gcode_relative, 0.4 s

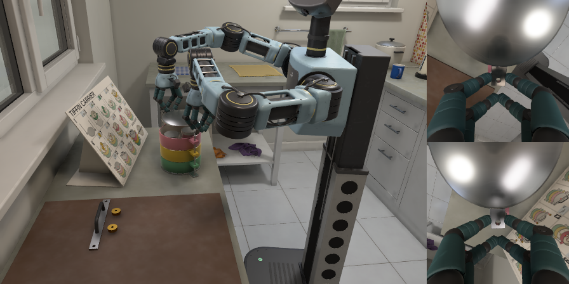R 556 -63 194, -1 0 -100, 79 61 -1, 16, tips 19 -16 130, 19 16 130, -19 5 127, -19 -6 127. L 418 110 194, -1 0 -100, -75 -66 1, 17, tips 19 17 131, 19 -16 130, -19 -5 129, -19 6 129. Base. Camera 316 1121 636, 5 -90 -44, -100 -7 2

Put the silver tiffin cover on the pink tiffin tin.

T1 G91 G1 X4.6 Y4.7 Z-3.5 A0.0 B-0.1 C0.2 S0.3
T2 G91 G1 X4.2 Y4.4 Z-3.3 A0.0 B0.0 C0.0 S1.6
